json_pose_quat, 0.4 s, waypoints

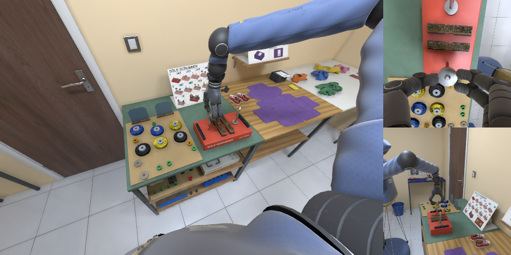R 657 -240 957, 0 0 -100, -99 -13 0, 33, tips 0 -29 159, 15 27 160, -15 26 160. Head -12 47. Camera 134 -23 1453, 67 -14 -73, -21 -98 0
{"arm": {"position": [0.657, -0.240, 0.957], "rotation": [0.001, -0.751, 0.660, 0.000], "gripper": 0.033, "thumb": [0.000, -0.029, 0.159], "index": [0.015, 0.027, 0.160], "middle": [-0.015, 0.026, 0.160]}, "head": [-0.209, 0.819]}

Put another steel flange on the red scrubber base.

{"arm": {"position": [0.657, -0.239, 0.948], "gripper": 0.018, "thumb": [0.000, -0.020, 0.155], "index": [0.015, 0.019, 0.157], "middle": [-0.015, 0.019, 0.158]}}
